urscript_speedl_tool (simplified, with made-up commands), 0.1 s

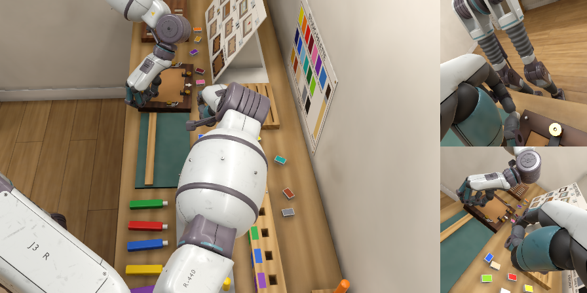R 14 787 726, -3 99 14, -19 -14 97, 0, tips 44 96 117, 40 136 149, 7 50 80. L -195 951 966, -1 100 -1, 65 1 76, 0, tips 25 -45 133, 27 -72 135, 9 -56 78. Base. Camera 988, 3 76 64, 100 -4 0

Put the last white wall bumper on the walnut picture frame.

right: speedl(in_tool([0.000, 0.000, 0.000, 0.00, 0.00, 0.00]), a=5)
right: rq_move(255)
right: set_thumb([0.000, 0.000, 0.000])
right: set_index([0.000, 0.000, 0.000])
right: set_middle([0.000, 0.000, 0.000])
left: speedl(in_tool([0.005, -0.001, 0.010, 0.00, 0.00, 0.00]), a=5)
left: rq_move(255)
left: set_thumb([0.000, 0.000, 0.000])
left: set_index([0.000, 0.000, 0.000])
left: set_middle([0.000, 0.000, 0.000])
set_base([0.000, 0.000, 0.00])
